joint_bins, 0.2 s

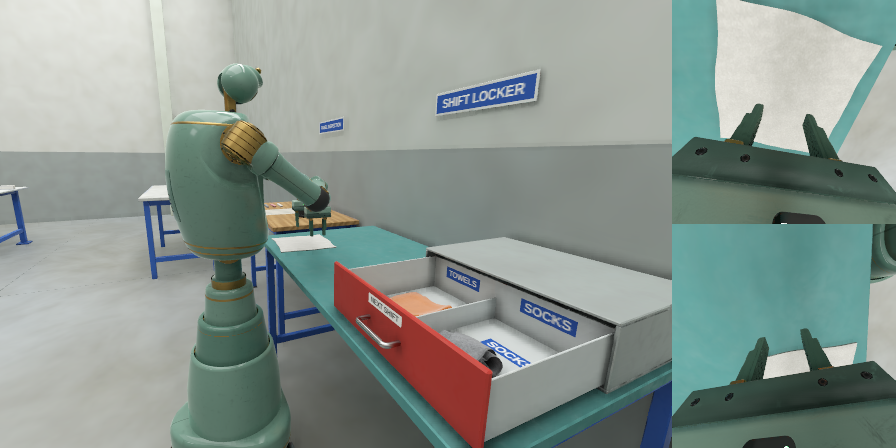R joints 56 -8 -73 72 88 -120 27, 400 98 925, 0 0 -100, -100 7 -1, 46. L joints 61 60 -79 106 97 -93 -20, 409 313 925, 0 0 -100, -100 7 0, 56. Torso joints 417. Base. Camera -114 -1214 1265, 41 89 -21, 91 -42 1

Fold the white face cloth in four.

128 129 128 129 128 128 128 107 128 127 128 128 128 127 129 131 128 130 162 127
